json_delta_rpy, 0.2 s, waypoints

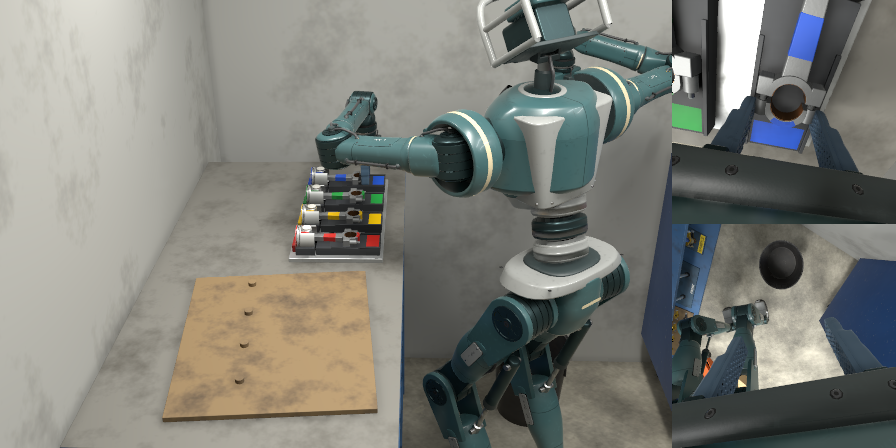R 292 -370 183, 0 -1 -100, 0 -100 1, 80. L 536 101 48, -1 -1 -100, 77 -64 0, 56. Base. Camera -1112 1315 1025, 73 -49 -48, -58 -82 -4

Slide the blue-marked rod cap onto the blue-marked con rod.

{"right": {"position": {"x": 0.1, "y": 0.0, "z": 0.0}}, "left": {"position": {"x": 4.7, "y": 5.8, "z": 0.0}, "grip": 0.42}, "base": {"forward": 0.1, "left": 0.0, "turn_left": 0.0}}
